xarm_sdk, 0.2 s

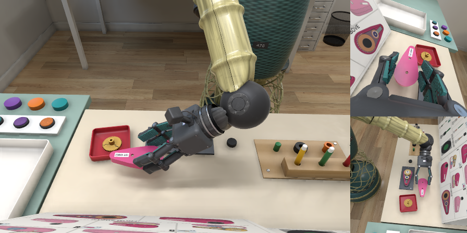R 839 -301 879, 10 -79 -61, -99 -13 0, 58. Camera 1164 -184 1311, -71 -12 -69, -17 99 -1
arm.set_servo_cartesian([838.6, -300.8, 879.0, -180.0, -52.5, -82.6])
arm.set_gripper_position(440)

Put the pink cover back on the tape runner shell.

arm.set_servo_cartesian([798.1, -272.2, 892.6, -180.4, -52.7, -82.6])
arm.set_gripper_position(367)
